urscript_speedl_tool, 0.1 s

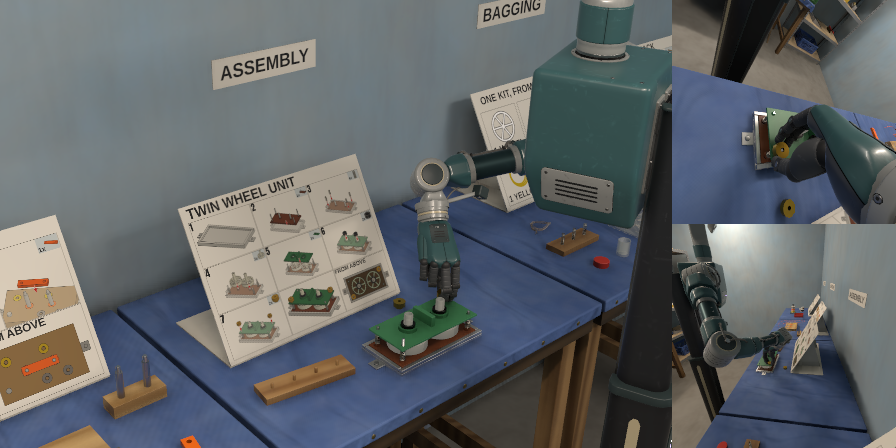R 217 915 1541, -1 100 0, 15 0 -99, 18, tips 15 31 125, 24 63 125, 7 65 125, -10 41 63, -21 40 58. Base. Camera 980, 0 45 89, 100 -1 0

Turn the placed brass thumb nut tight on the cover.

speedl(in_tool([-0.002, 0.006, 0.001, 0.00, -0.01, 2.10]), a=5)
rq_move(246)
set_thumb([0.000, 0.000, 0.000])
set_index([0.000, 0.000, 0.000])
set_middle([0.000, 0.000, 0.000])
set_ring([0.000, 0.000, -0.010])
set_little([0.000, 0.000, 0.000])
set_base([0.000, 0.000, 0.00])
